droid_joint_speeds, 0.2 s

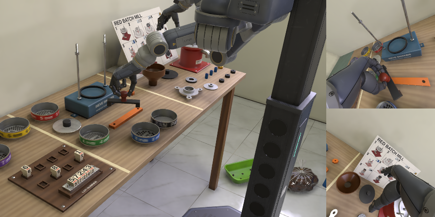R joints 13 43 -5 99 8 -104 -3, 553 -250 251, 0 0 -100, 100 0 0, 96, tips 15 -12 123, 21 106 124, 4 106 125, -13 107 122, -28 104 102. L joints -73 83 113 118 -56 -38 -26, 433 197 131, 1 0 -100, -84 -54 0, 22, tips 15 -28 124, 24 -66 125, 6 -63 124, -10 -43 57, -22 -42 52. Torso joints 628. Base. Camera -370 1111 742, 49 -73 -48, -81 -59 7

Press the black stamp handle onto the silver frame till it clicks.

[0.00, 0.00, 0.00, 0.00, 0.00, 0.00, 0.00, 0.00, 0.000, 0.000, 0.000, 0.000, 0.000, 0.000, 0.000, 0.000, 0.000, 0.000, 0.000, 0.000, 0.000, 0.000, 0.000, 0.38, -0.03, 0.13, 0.23, 0.18, 0.01, 0.00, 0.93, 0.002, -0.006, -0.002, 0.000, 0.000, 0.000, 0.000, 0.000, 0.000, 0.000, 0.000, -0.006, 0.000, 0.000, 0.000, 0.001, 0.000, 0.000, 0.00]
